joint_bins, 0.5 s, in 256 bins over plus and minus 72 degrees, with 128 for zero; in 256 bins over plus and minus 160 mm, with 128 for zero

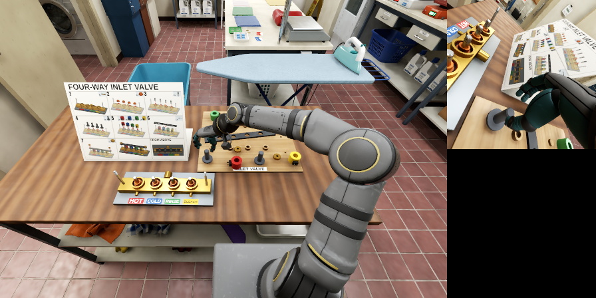R joints 36 40 68 101 -9 33 -46, 479 230 952, 2 7 -100, 36 93 7, 38, tips 12 14 104, 20 65 105, 5 65 105. Torso joints 512. Base. Camera 17 160 1480, 65 0 -76, 1 -100 0

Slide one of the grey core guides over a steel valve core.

128 128 128 128 128 127 128 121 128 128 128 128 128 128 128 128 128 128 128 128 128
